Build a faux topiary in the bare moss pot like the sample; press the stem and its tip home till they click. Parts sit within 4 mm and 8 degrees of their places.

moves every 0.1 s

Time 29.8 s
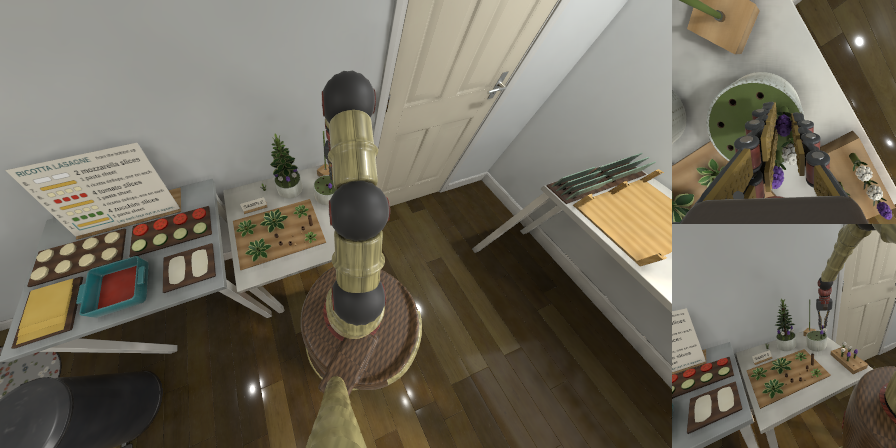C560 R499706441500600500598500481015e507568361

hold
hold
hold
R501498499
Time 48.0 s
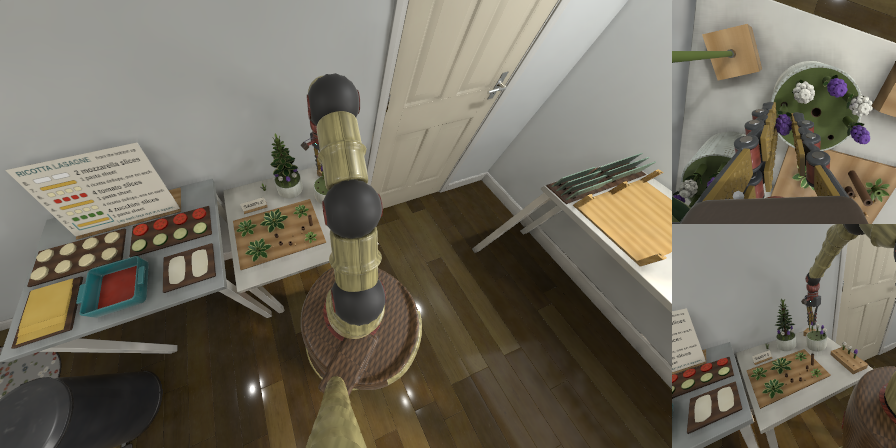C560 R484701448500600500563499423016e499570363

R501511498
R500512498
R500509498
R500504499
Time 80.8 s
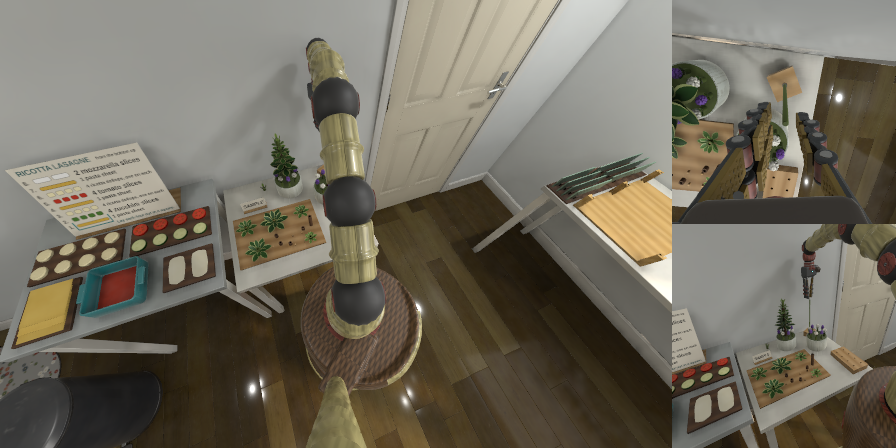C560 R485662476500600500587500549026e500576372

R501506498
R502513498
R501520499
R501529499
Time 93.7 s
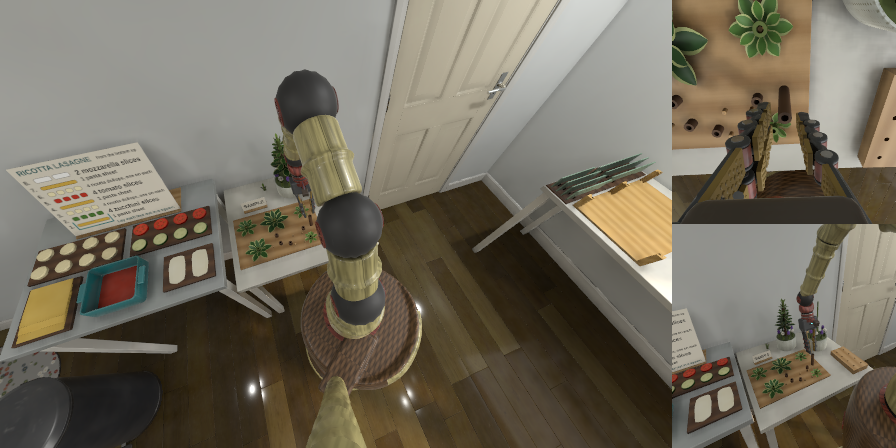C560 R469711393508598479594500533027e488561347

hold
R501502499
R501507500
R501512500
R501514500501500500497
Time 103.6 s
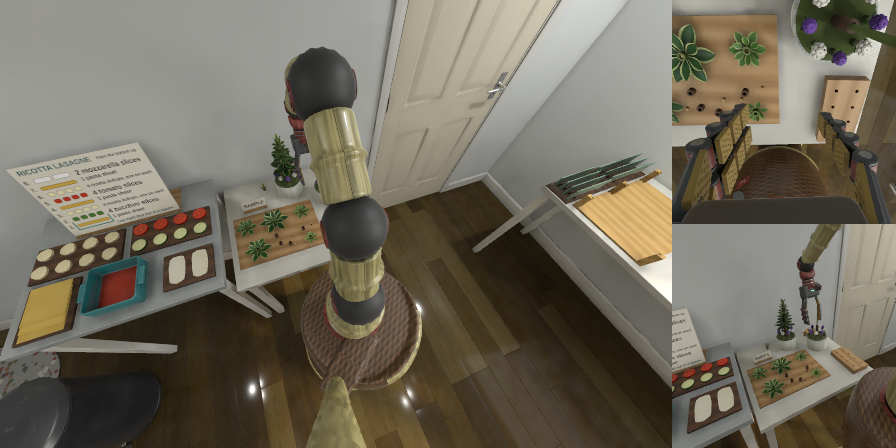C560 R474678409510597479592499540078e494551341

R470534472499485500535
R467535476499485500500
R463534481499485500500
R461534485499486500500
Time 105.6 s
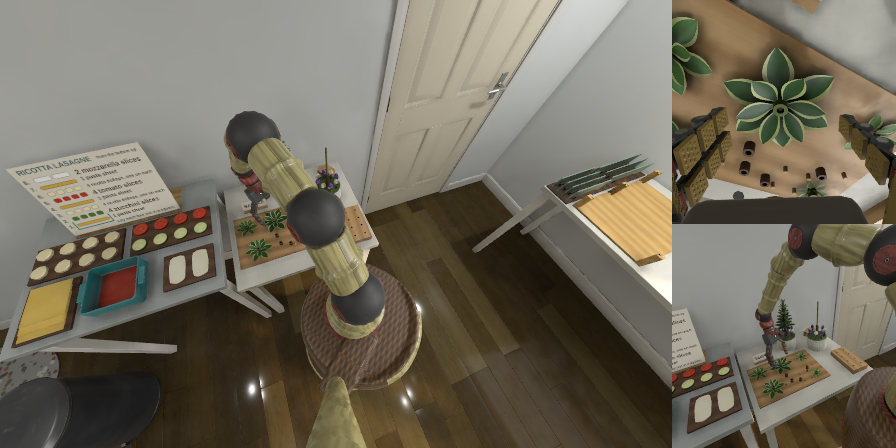C560 R425726396521596483564500577112e457582352

R501509497
R500511498500500500493
R500508498
R500503499
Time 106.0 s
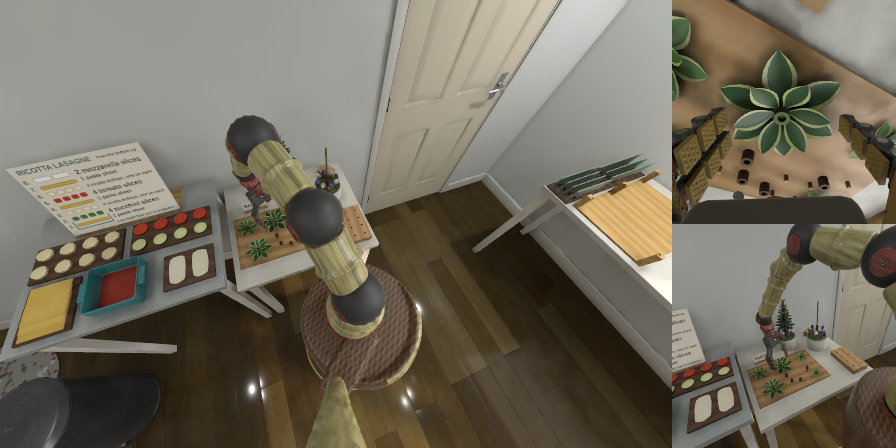C560 R425730396521596483564500577113e456585353

hold
hold
R501498499500500501482
hold
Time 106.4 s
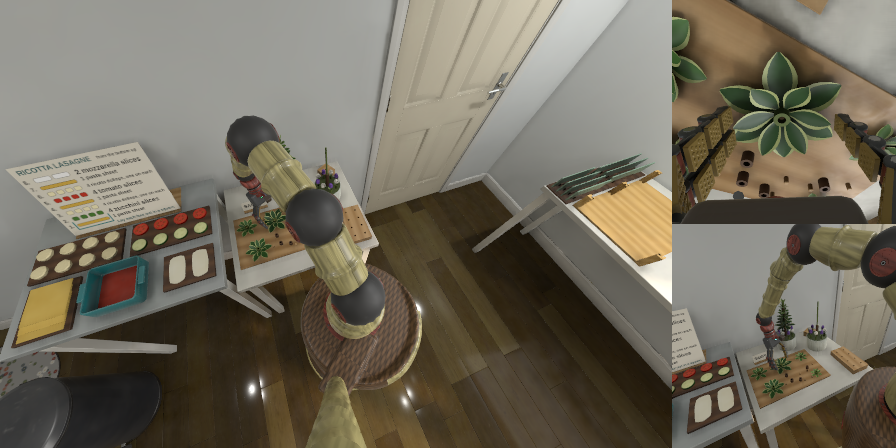C560 R426731396520596483564500577102e456585353

R500498499500500500500
R500498499
hold
hold
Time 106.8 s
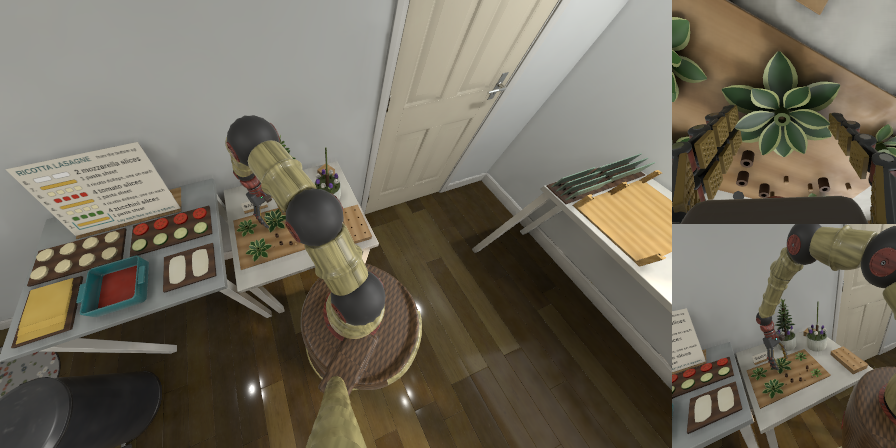C560 R425731396521596483564500577093e456585353

hold
hold
hold
R501500499500500500495
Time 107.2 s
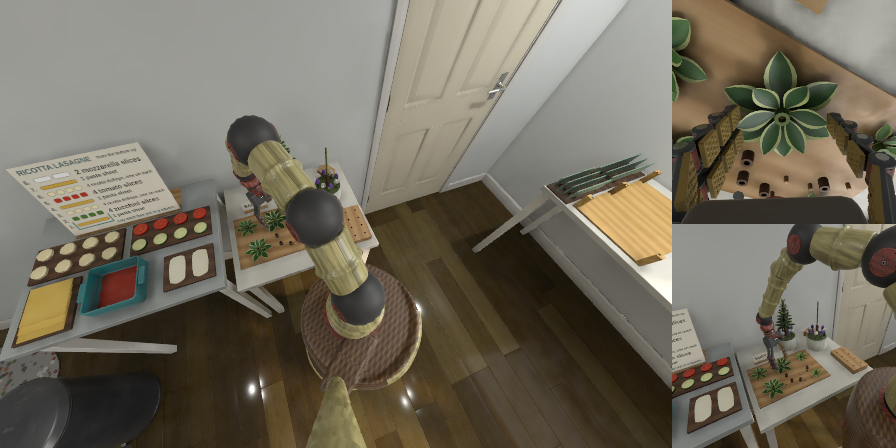C560 R425730396520596483564500577090e456585353

hold
hold
hold
hold
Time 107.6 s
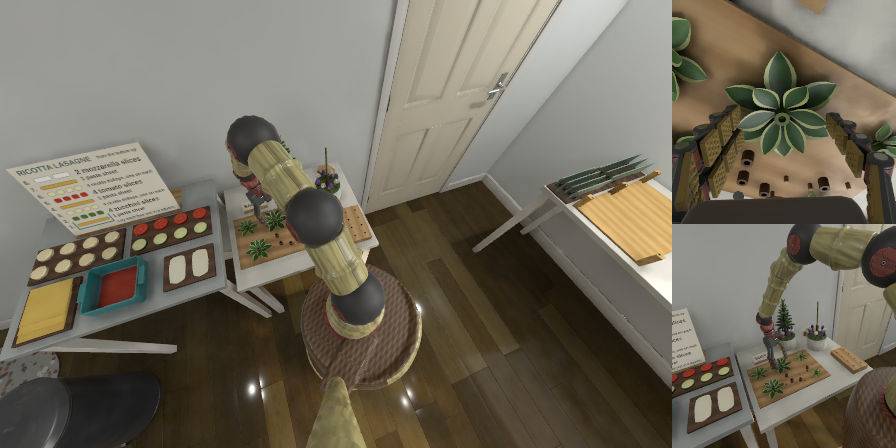C560 R425730396521596483564500577089e456585353

R501500499500500500508
hold
hold
R501496499500500500490
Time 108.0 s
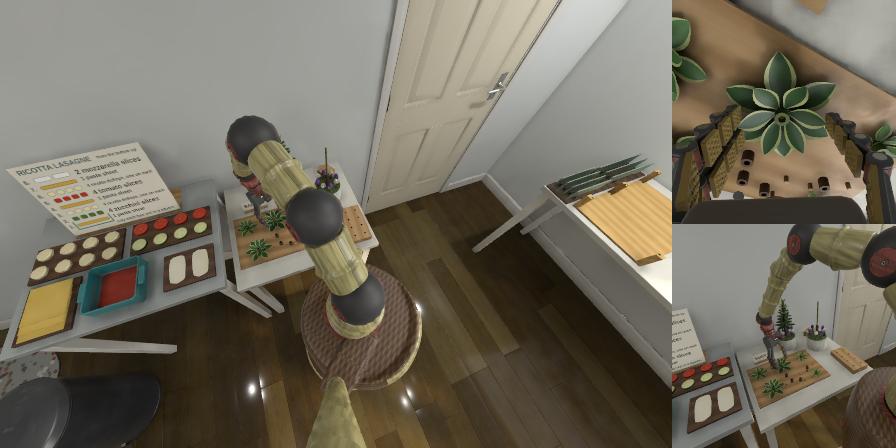C560 R425730396521596483564500577088e456585353

R501491499500500500509
R502481500500500500490
R503471501500501500490
R507461504500502500500
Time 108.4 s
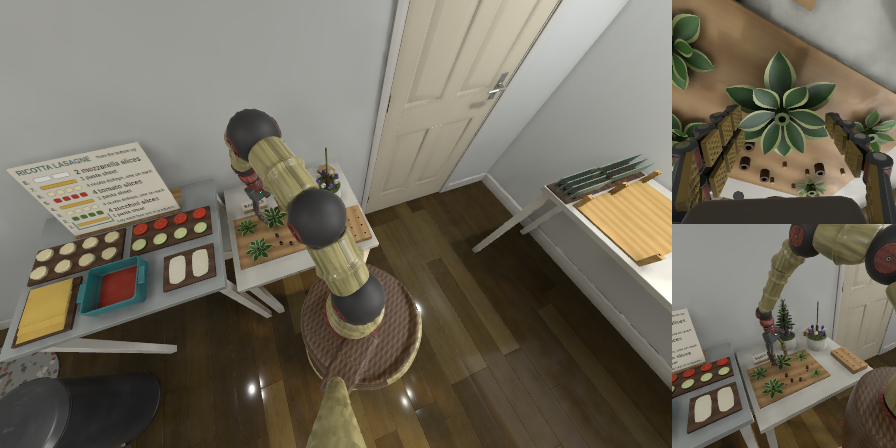C560 R426722396520596483564500576088e458580351

R512456508500503500500
R516453513500504500500
R519452515500505499500
R522453517500507499510
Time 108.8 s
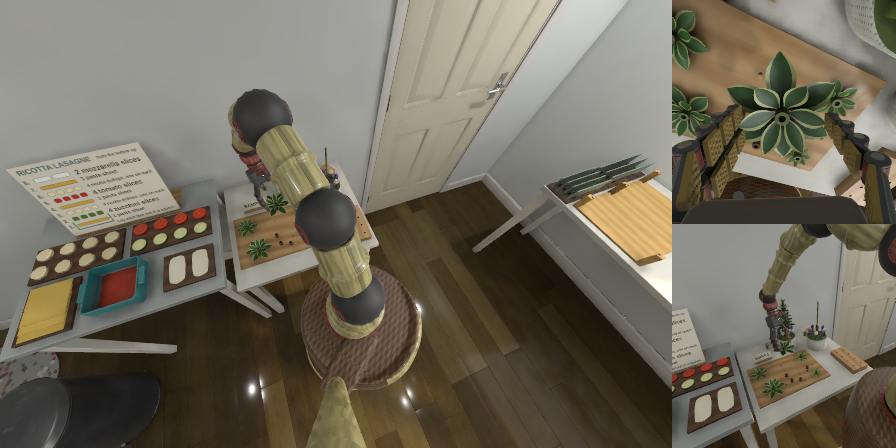C560 R433702402519597482569500572085e466569349

R523454518500508499500
R525455519499509499500
R525455520500510500500
R525456521500511500505
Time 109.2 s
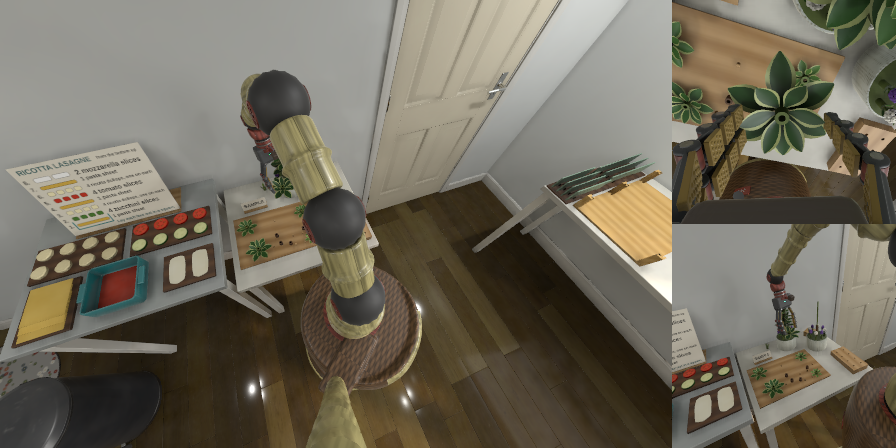C560 R444683411515597479579500561088e476561348

R526457520500511499500
R527458521500510499500
R527458521500509499500
R527459521500508499500
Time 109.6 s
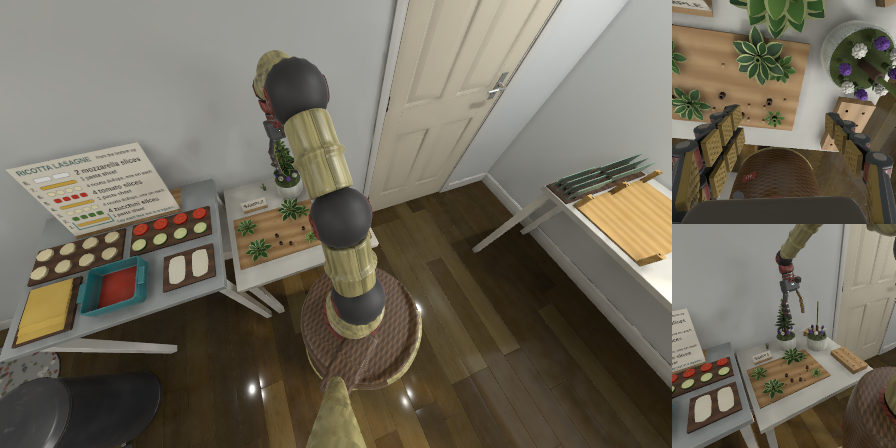C560 R455665421513596477587500549088e484556348

R526460521500506500500
R525464519500505500500
R517476513500503499500
R507490504
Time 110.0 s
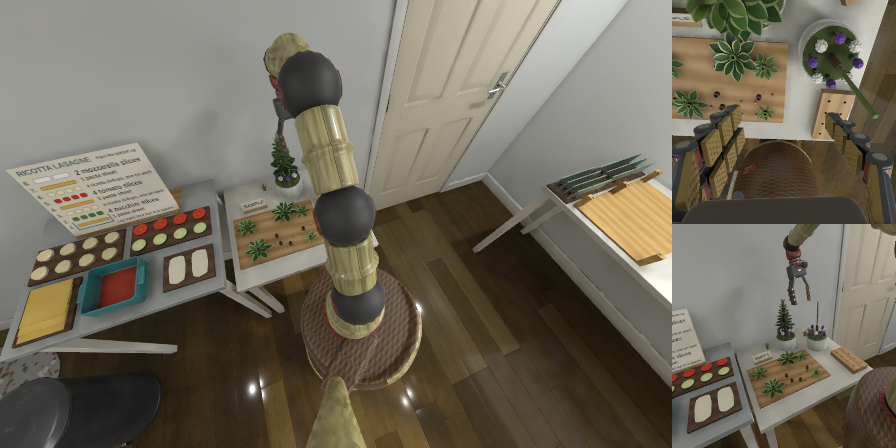C560 R463653429511596476590500543088e489555350

R500498499500500499500
hold
R501498498
R502496498500499500525
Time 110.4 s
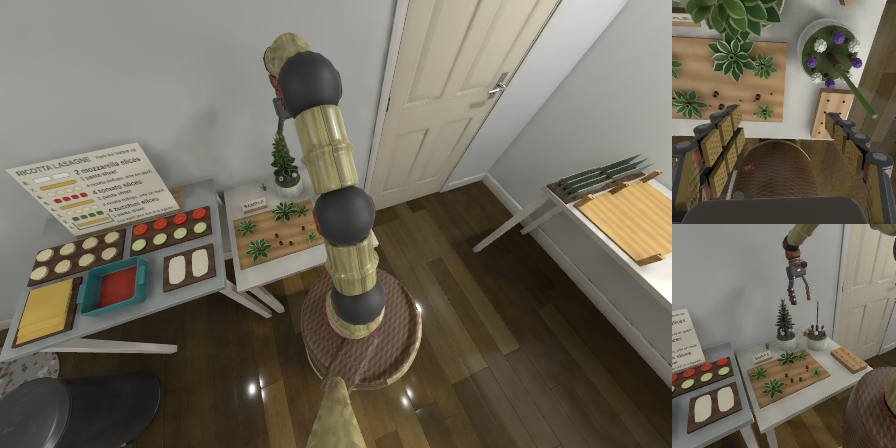C560 R464653429512596476590500543088e490555350

R501494497500496500500
R498496493499492500500
R495502487498488499500
R494511482498484499500
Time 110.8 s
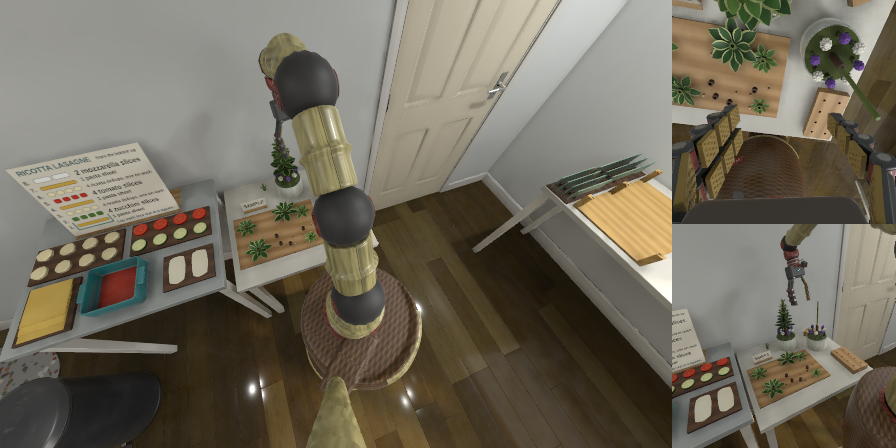C560 R462653425516596476583500556095e488554349

R493518478498482499500
R492522476498481499500
R492525477498481499500
R490526479498482499500
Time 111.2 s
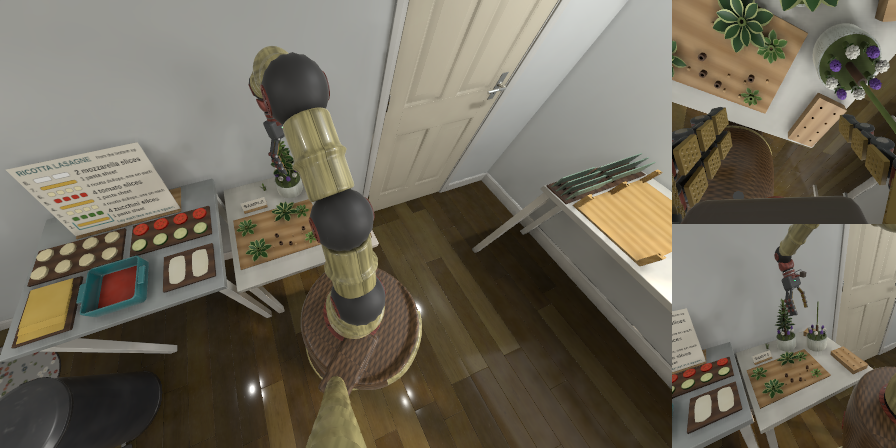C560 R459664416524595479564501577113e484554345

R489528481498482499500
R486528484498482499500
R484528486498482499500
R482527490498481499500
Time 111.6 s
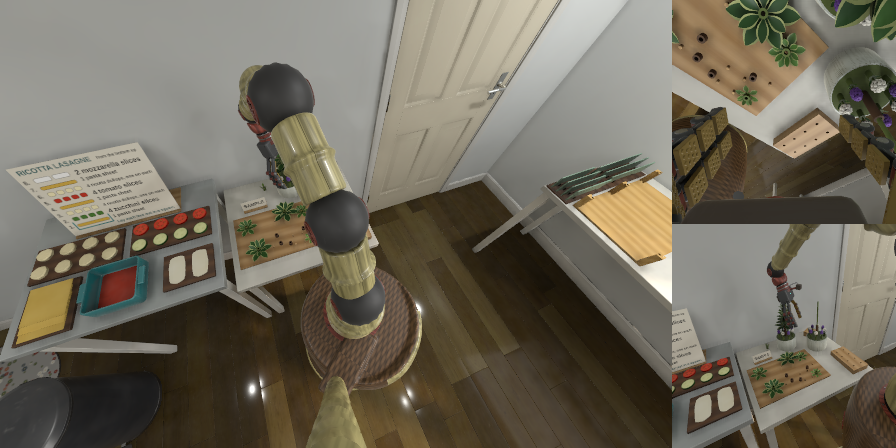C560 R452677410531593483540503591113e478557344

R480527493498481499500
R479527495498482499500
R479528497498483499500
R480528499498485499500
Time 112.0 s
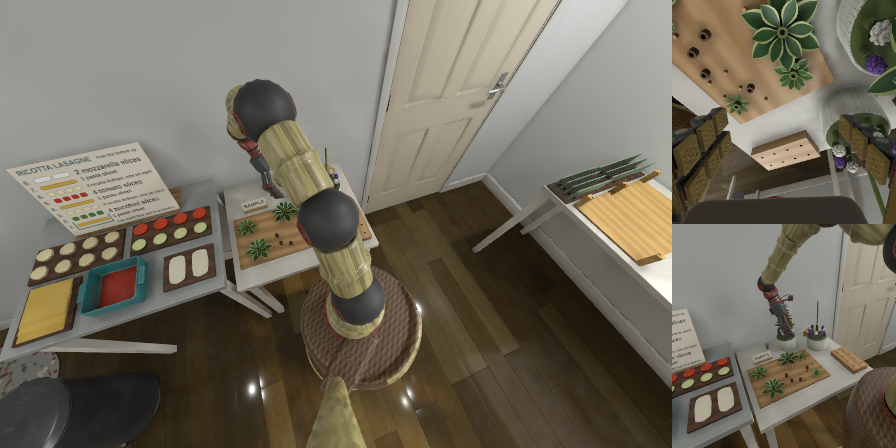C560 R443690409537592489514506599113e469564346

R482529499499489500500
R485533499500494500500
R488538498
R490542498
